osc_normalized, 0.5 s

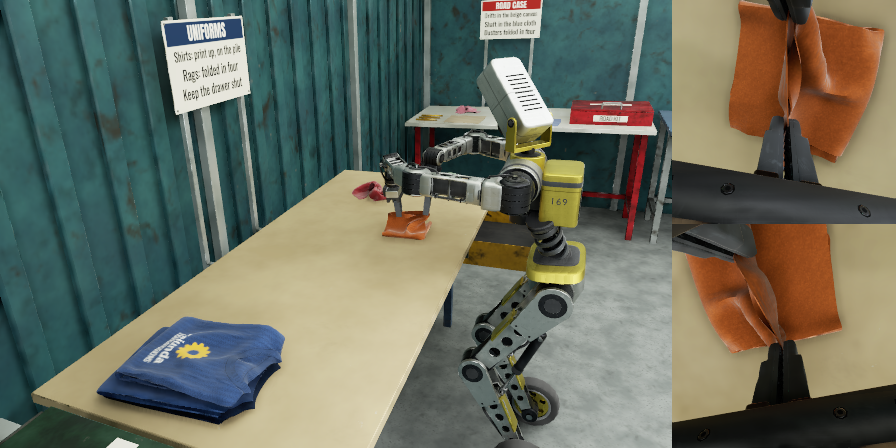R 390 -126 899, 10 9 -99, 6 -99 -8, 2. L 487 -102 892, -8 -16 -98, -7 99 -15, 4. Base. Camera -102 1711 1620, 40 -84 -37, -91 -41 -5

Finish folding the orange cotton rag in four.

[0.009, -0.201, -0.233, 0.063, 0.006, 0.011, 0.92, 0.008, -0.177, -0.191, -0.024, 0.000, -0.005, 1.00, 0.000, 0.000, 0.000]
